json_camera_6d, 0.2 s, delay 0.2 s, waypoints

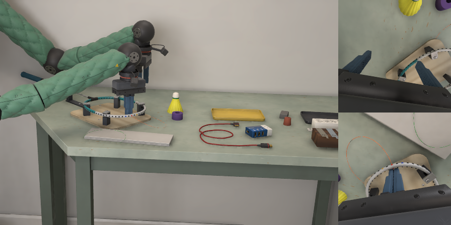R -145 -1 1734, -3 95 31, -86 13 -49, 0. L -106 -116 1931, -3 95 31, -17 30 -94, 110. Camera 1388, 3 -95 -31
{"right": {"position": [-0.145, -0.001, 1.734], "rotation": [0.504, 0.282, -0.816, -0.863, 0.128, -0.489], "gripper": 0.000}, "left": {"position": [-0.106, -0.116, 1.931], "rotation": [0.985, 0.082, -0.152, -0.170, 0.298, -0.939], "gripper": 0.110}}

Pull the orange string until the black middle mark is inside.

{"right": {"position": [-0.148, -0.003, 1.737], "rotation": [0.504, 0.271, -0.820, -0.863, 0.128, -0.489], "gripper": 0.005}, "left": {"position": [-0.106, -0.116, 1.930], "rotation": [0.985, 0.081, -0.152, -0.169, 0.299, -0.939], "gripper": 0.110}}
